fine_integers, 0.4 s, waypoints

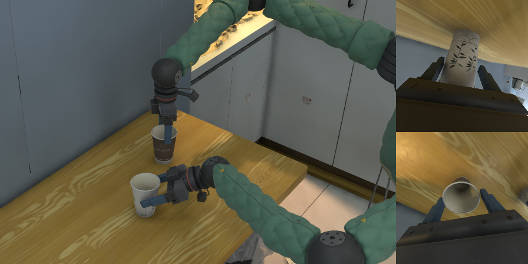R 799 -314 858, 0 0 -100, 0 100 0, 83. L 892 -79 819, 88 -23 -42, 25 97 0, 80. Camera 1120 1300 1985, -21 -80 -56, -97 22 5
79851,-31353,85786,16,31406,-75,8300,89217,-7886,81863,2591,19903,-1598,7989

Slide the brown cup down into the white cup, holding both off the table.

79790,-31353,85693,25,31402,1,7850,89570,-7991,81811,2573,19857,-1635,7389
